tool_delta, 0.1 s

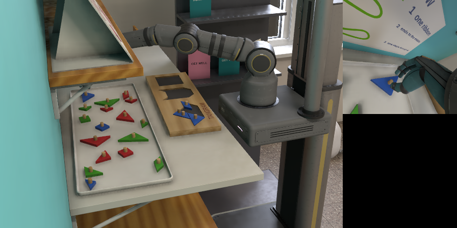R -363 677 1652, -5 100 3, -83 -6 55, 23, tips 13 22 104, 20 57 105, 6 57 105. Base. Camera 736, -1 44 90, 100 3 0

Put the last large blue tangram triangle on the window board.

R498507508498499507499t500500500i500500500m500500500
